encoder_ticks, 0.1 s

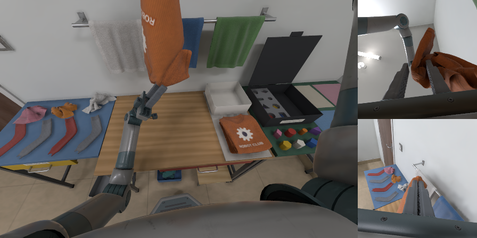R joints 117 34 -56 96 97 -76 25, 591 -49 787, 56 68 -47, 77 -63 0, 2. L joints 18 0 -14 97 141 -65 -82, 531 -19 388, -5 -64 77, 100 -8 0, 42. Torso joints 748. Base. Camera 129 -14 686, 60 -10 -79, -17 -99 0
3384,2435,1413,3140,3153,1179,2329,2,2251,2045,1885,3149,3648,1308,1116,42,748,0,0,2048

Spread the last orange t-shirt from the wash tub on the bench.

3384,2435,1414,3140,3153,1179,2329,0,2250,2046,1885,3151,3647,1309,1117,30,748,0,0,2048
